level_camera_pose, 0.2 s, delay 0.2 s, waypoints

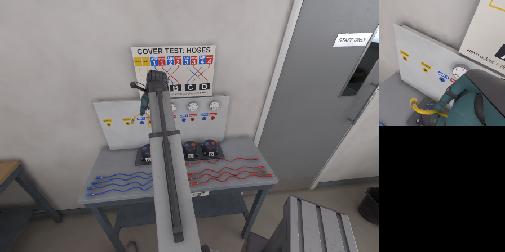R -237 438 733, -32 92 -23, -23 16 96, 0, tips 17 41 121, 21 57 121, 6 36 86, -8 31 78, -18 32 70. Base. Head -64 35. Camera 1696, 0 58 82, 100 0 0
R441610433468592477477516596000t500500500i500500500m500500500r500500500l500500500 B500500500 E500500

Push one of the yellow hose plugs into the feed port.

R452609435472590467480528594000t500508497i500490496r500499499l501500500 B500500501
